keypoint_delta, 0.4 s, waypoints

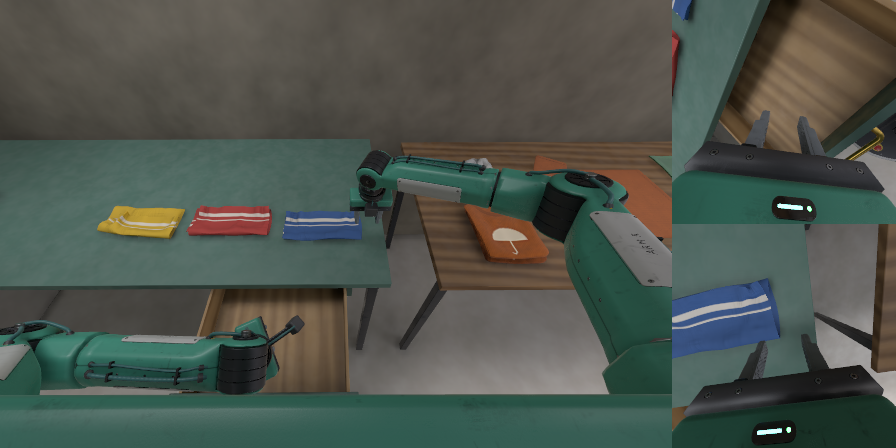R 94 612 531, 1 99 13, 100 -1 0, 50. L -162 650 194, -9 89 44, 39 44 -81, 42. Base. Head 0 50. Camera 1504, 0 77 64, 100 0 0

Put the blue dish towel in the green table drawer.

R496503504498499506498500506 L502475602514502485482516470 B500500500 E500500
